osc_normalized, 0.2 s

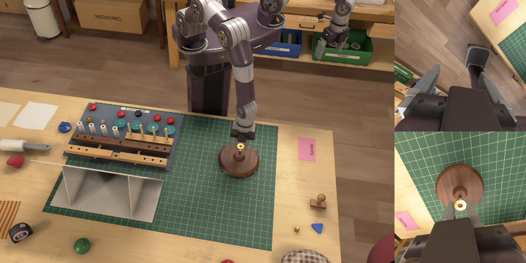R 443 -147 122, -1 0 -100, -57 -82 1, 29. L 285 345 313, 0 0 -100, 0 -100 0, 94. Base. Camera 1168 -665 1311, -57 25 -78, 42 91 -1

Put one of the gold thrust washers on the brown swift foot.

[-0.011, 0.015, -0.084, 0.000, 0.000, 0.000, 0.53, 0.000, 0.000, 0.000, 0.000, 0.000, 0.000, -1.00, 0.000, 0.000, 0.000]
